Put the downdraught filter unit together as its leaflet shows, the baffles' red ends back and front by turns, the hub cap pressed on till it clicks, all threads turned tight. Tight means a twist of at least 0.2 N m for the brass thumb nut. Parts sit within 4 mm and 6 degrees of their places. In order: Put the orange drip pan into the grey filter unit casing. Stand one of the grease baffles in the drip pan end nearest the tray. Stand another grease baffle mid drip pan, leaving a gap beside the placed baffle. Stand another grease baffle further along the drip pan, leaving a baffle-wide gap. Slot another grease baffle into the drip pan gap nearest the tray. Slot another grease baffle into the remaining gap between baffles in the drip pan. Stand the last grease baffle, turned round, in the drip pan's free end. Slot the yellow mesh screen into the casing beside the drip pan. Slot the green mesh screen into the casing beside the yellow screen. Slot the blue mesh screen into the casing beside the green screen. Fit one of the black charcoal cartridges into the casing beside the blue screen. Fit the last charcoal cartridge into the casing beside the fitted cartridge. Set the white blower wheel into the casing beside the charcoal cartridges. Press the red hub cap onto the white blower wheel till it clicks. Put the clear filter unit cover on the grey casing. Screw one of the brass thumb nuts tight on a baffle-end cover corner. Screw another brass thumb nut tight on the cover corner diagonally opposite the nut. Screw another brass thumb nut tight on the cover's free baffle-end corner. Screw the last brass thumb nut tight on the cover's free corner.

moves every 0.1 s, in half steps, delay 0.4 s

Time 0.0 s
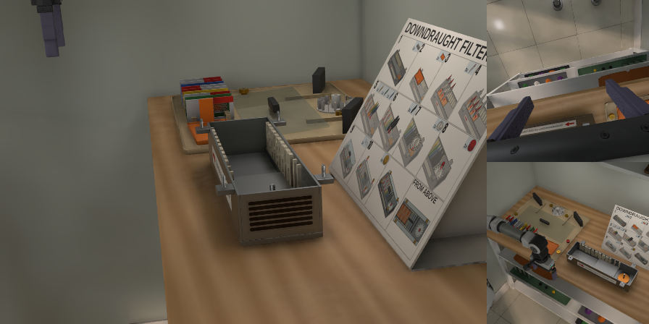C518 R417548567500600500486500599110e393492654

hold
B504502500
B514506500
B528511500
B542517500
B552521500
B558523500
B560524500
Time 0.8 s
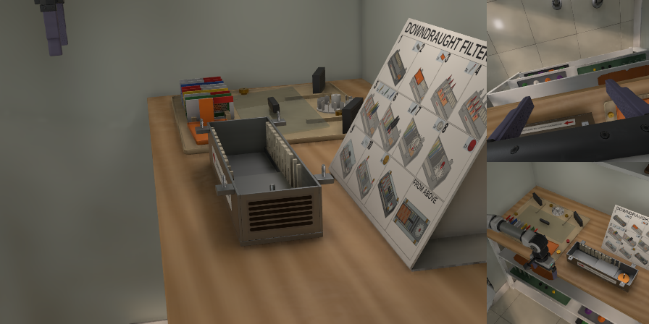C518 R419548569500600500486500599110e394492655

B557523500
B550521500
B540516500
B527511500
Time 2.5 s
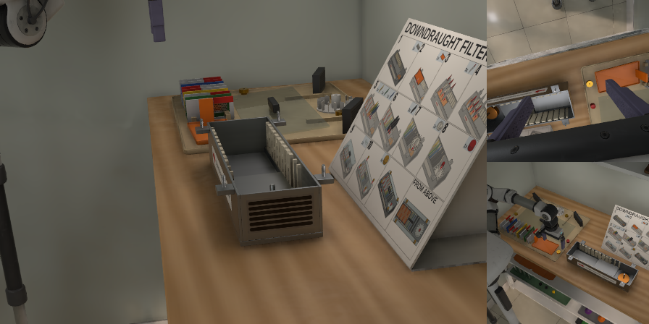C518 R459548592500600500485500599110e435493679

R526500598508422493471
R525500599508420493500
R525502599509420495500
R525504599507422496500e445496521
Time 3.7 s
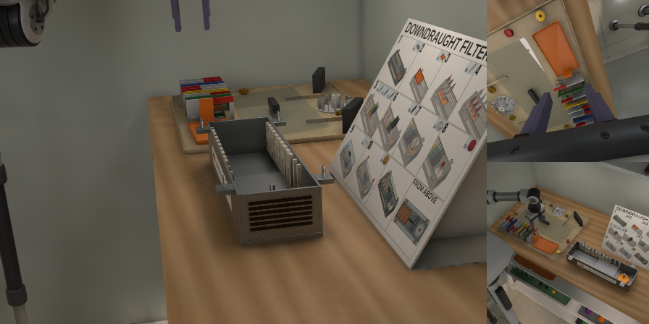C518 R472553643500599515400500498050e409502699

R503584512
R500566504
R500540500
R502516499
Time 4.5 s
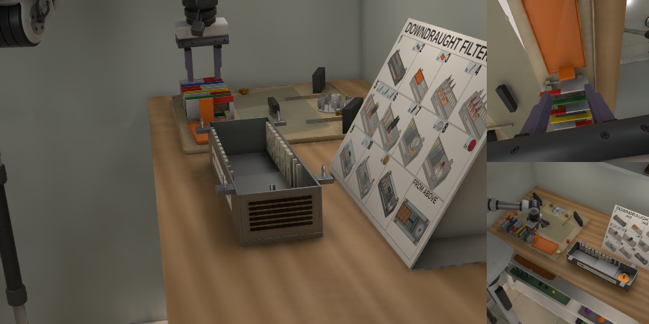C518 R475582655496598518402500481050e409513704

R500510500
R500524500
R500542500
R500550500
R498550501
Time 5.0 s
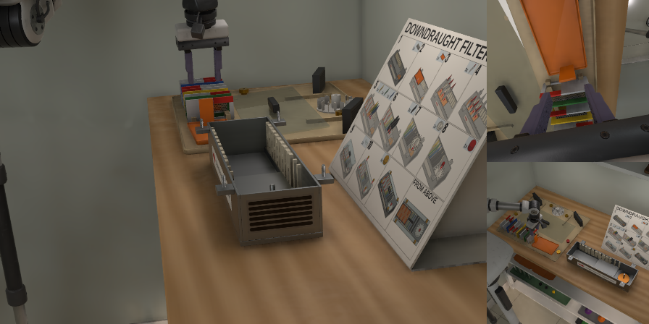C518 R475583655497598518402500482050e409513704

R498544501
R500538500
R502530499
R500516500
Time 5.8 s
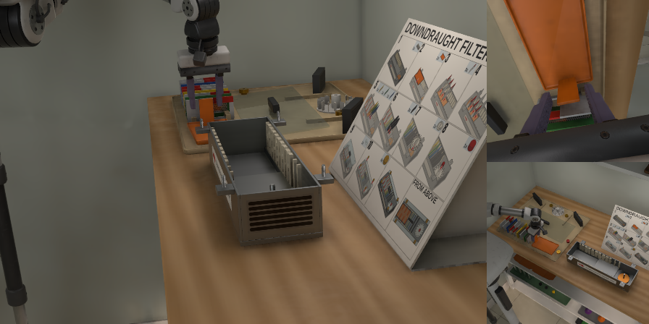C518 R474598655497598518402500482050e412520705

R500500500500500500460
R500500500500500500460
R500500500500500500460
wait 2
R500500500500500500461
hold
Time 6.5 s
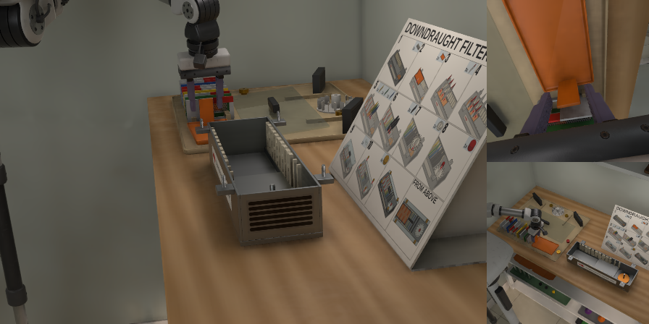C518 R474599655497598518402500482050e412521705

hold
R500492500
R500480500
R499456498
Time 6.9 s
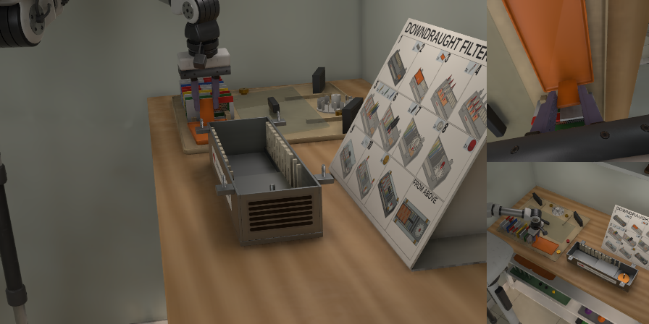C518 R474599655497598518402500482031e412521705

R501432497
R503416489
R506414475
R510422454
R516432434
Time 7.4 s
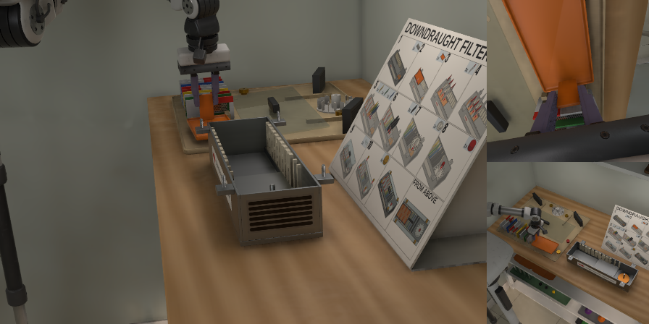C518 R474595655497598518402500482031e411519705

R523448409498502501500
R529462385
R533478368499504498500
R534490363499504498500e611496424
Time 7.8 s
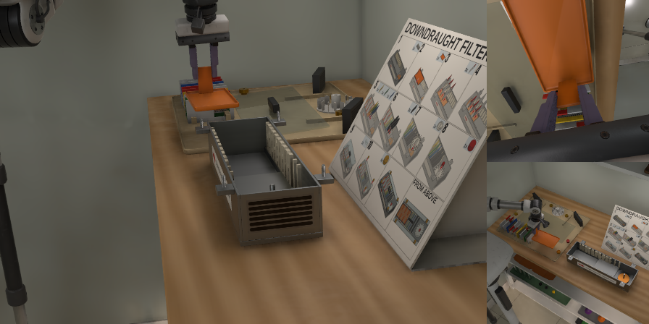C518 R475578650497598518402500481031e412510702

R532500364499506498500e613528425
R532504364e611534412
R532508371500504500500e597522405
R528512383
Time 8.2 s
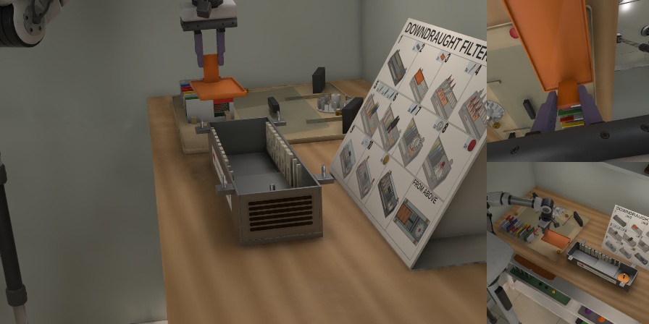C518 R481570629497598518401500483031e429504691

R523520409
R515530440497502499500
R509530469
R504520488
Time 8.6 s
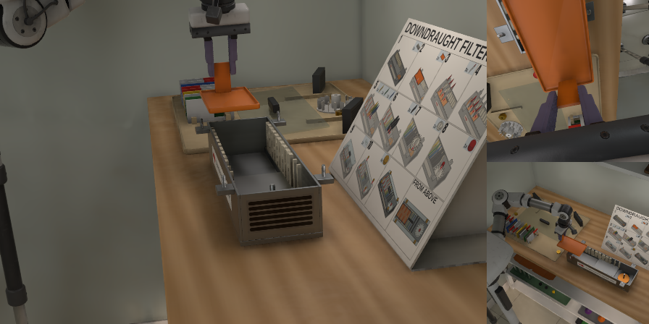C518 R487570602497598518401500486031e451509673

hold
hold
hold
R504504500
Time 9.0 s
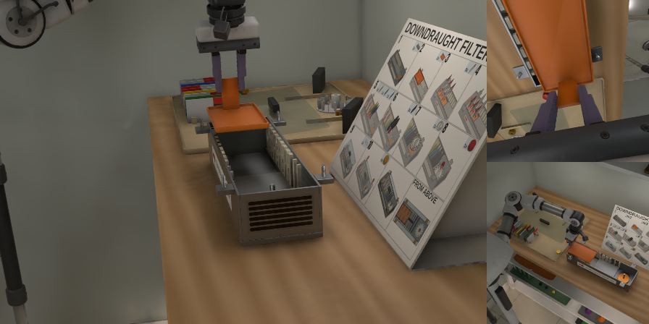C518 R490575588497598518401500487031e459511662

R510510501
R513516502499498498500
R513518502
R509522499
R504528500
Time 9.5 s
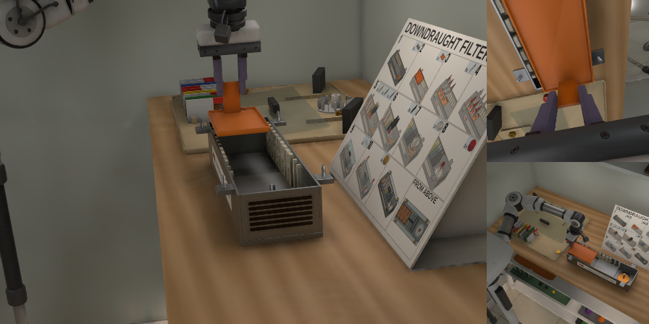C518 R491576587498598517401500487031e460512662

R500538500
R500546500
R500548500498500501500
R500544500
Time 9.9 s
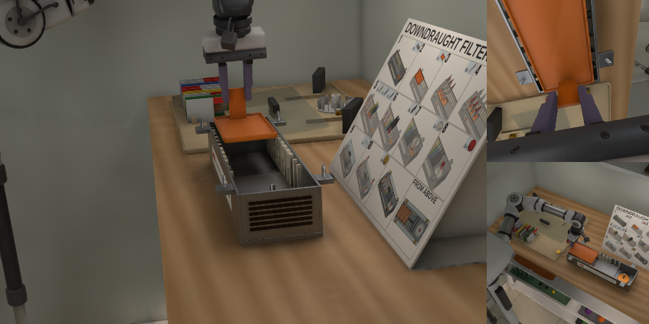C518 R493580587498599517401500486031e460514661

R500528500
R500512500
hold
hold
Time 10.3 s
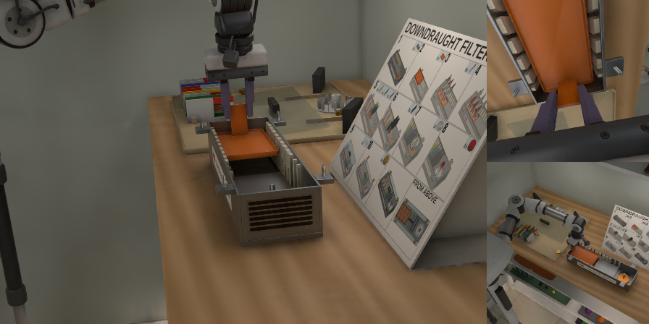C518 R493589587498599517401500486031e462518661

hold
R500502500
R499506503
R499510505
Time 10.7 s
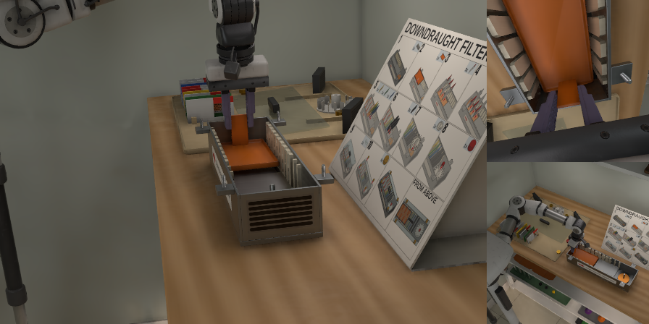C518 R493593587498599516401500486031e462520661

R500510504
R501510502
R500512500
R498512501
R498512501
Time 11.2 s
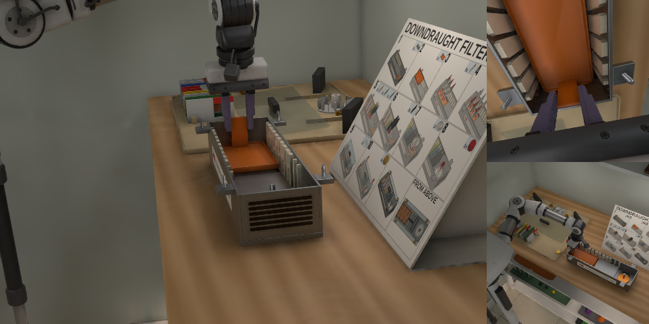C518 R493594588498599516401500486031e462521662

R501512502
R501512502
R500510500
R500500500
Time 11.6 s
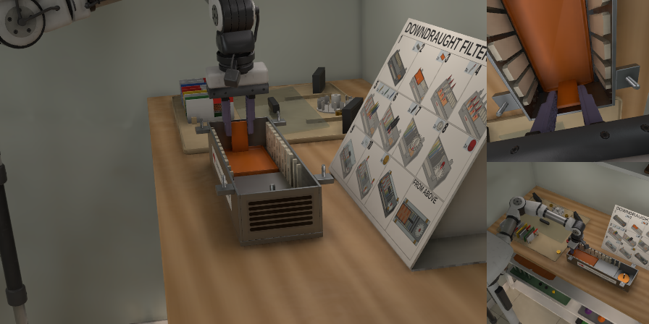C518 R493596588498599516401500486031e462522662

hold
hold
hold
hold
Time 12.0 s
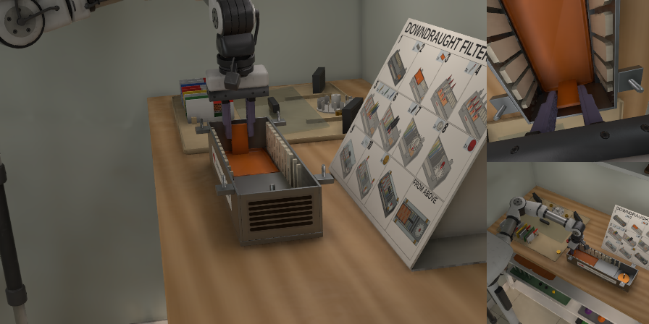C518 R493597588498599517401500486031e463522662

hold
R500500500500500500513
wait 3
R500494500
R500480500
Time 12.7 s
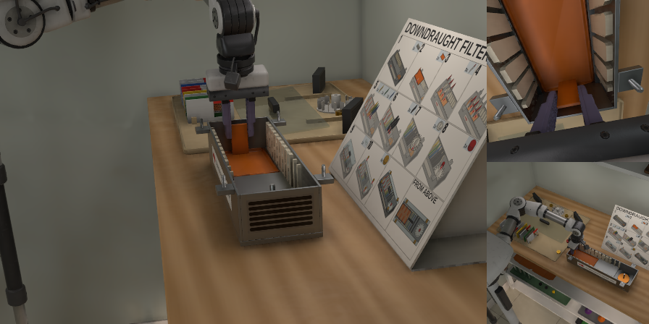C518 R493597588498599516401500486031e462522662

R498460501
R498438501
R496428509
R494436529
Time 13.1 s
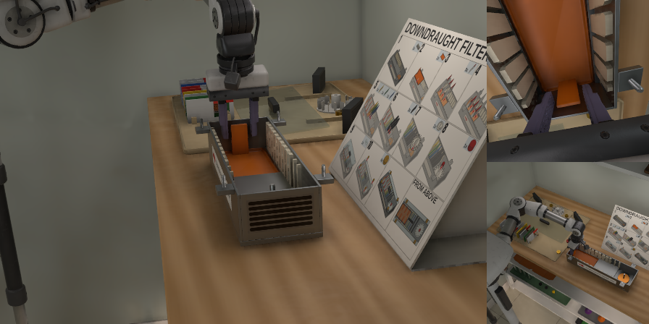C518 R493597588498599516401500486044e462522662

R487454552500492500476
R481470572497472499500
R474482585495452499500
R472490596495436499500
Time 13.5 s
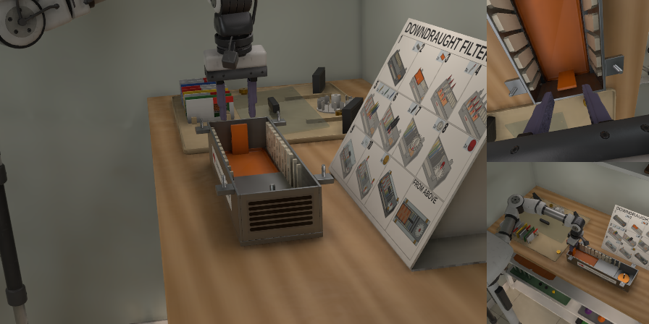C518 R493586589498599516401500486044e461517663

R472496601493430497500
R473498603493426497500
R474500604493424497500
R474500604494424494500
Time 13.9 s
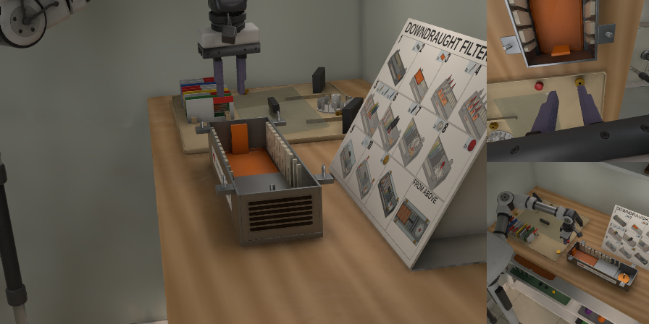C518 R489579602496599514405500470023e451512675

R473502603496426493500
R473500603498426492500
R474502604498426492500
R475506606499426494500
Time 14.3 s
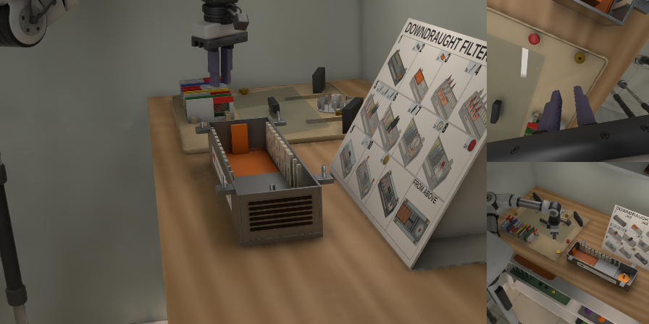C518 R484578622493600506432500427020e434511691

R476514601499436494500
R477522591500454496500
R482532574501474497500
R488540549
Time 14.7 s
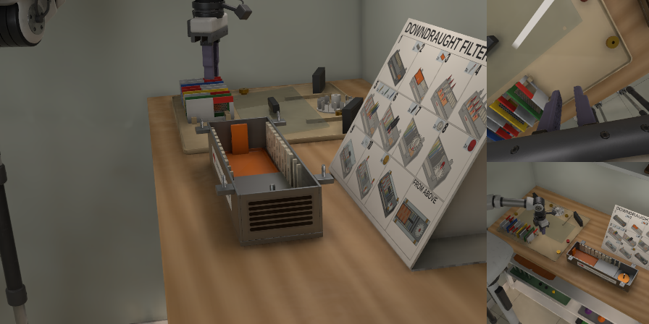C518 R479578643497600501477500403020e412509701

R493538527
R497524511
R499510503
hold
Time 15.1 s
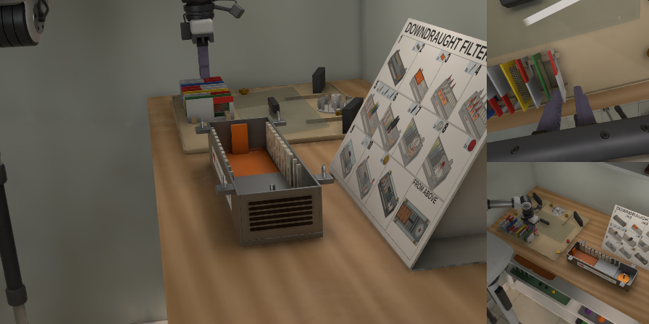C518 R474583661500600499512499401020e396510706

hold
hold
R506506499
R513514499500498500500
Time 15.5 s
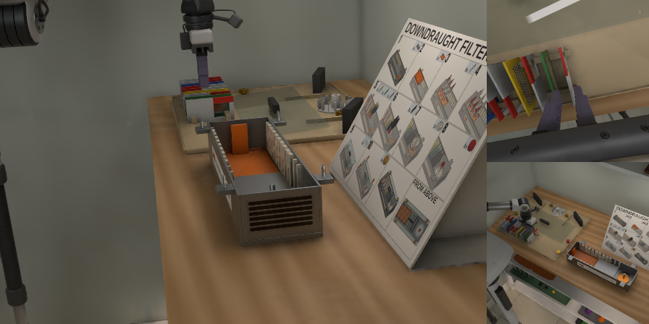C518 R474588665500600500513500401020e395513707

R513526499
R511534498e515524505
R504538500
R503538501
R500532500
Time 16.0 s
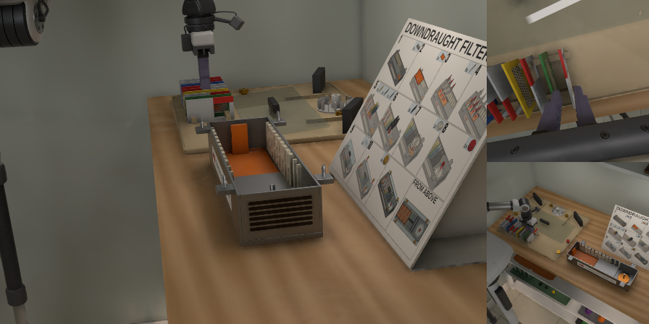C518 R475589665500600500513500401020e396513707

R500524500
R500514500
hold
hold
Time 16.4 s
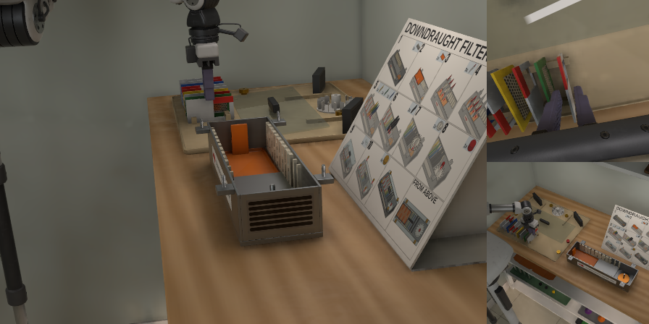C518 R476596665500600500513500401020e399518707

hold
R500500500500500500480
hold
hold
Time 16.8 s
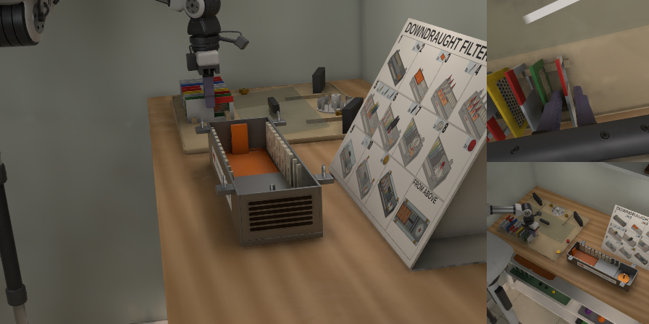C518 R476600664500600500513500401020e399519708

hold
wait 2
R500492500
R500480500
R500456500
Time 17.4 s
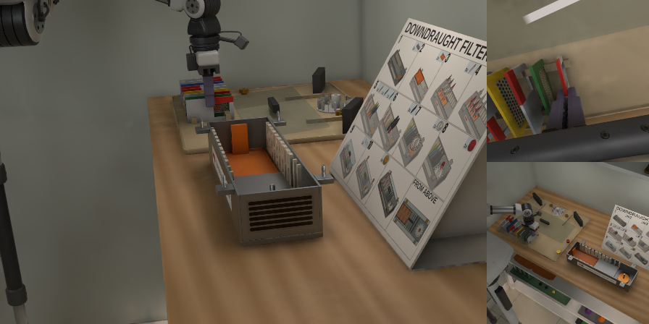C518 R476600664500600500513500401003e399519708

R499434498
R503418489
R505416474
R512426451e526468485
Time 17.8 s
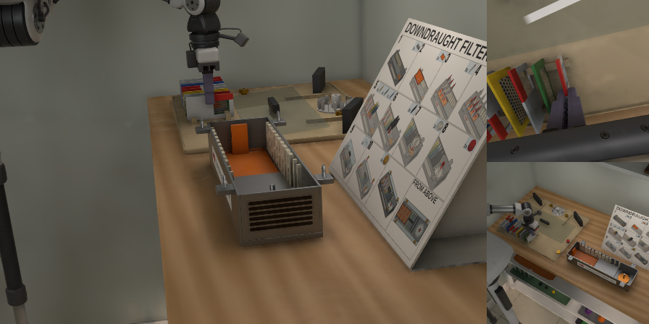C518 R476597664500600500513500401003e399519708

R517440427e548500490
R522456405e571508486
R526470384
R529484370
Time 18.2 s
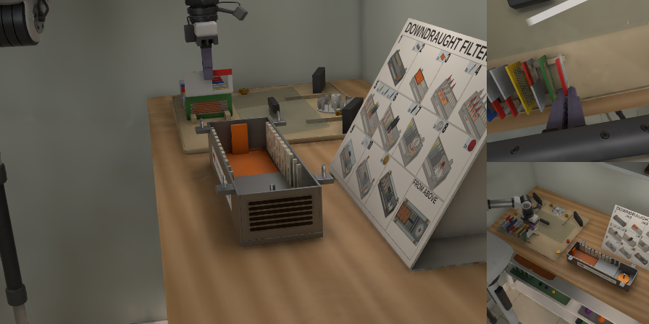C518 R477581661500600500513500401003e398511706

R531492362e616506452
R531498362e618524448
R530500363
R531502365
